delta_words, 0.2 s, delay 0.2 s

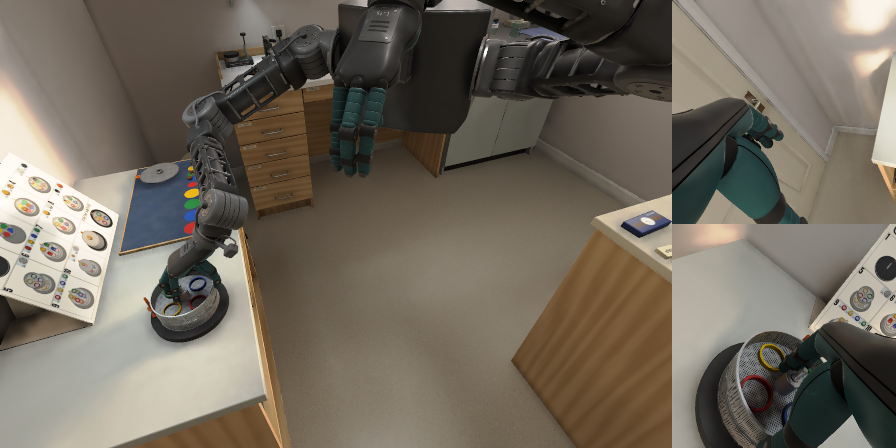R -340 608 472, -4 100 1, -95 -3 -32, 77, tips 15 3 125, 23 93 128, 6 96 126, -11 43 56. L 23 199 378, 0 100 0, 42 0 91, 96, tips 15 12 123, 21 -106 124, 4 -106 125, -13 -107 122. Base. Camera 1537, -3 67 75, 100 4 0

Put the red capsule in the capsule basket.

R up 31 away 3 open 1t500499500i500501500m500500500r500500500 L right 0 B500500500
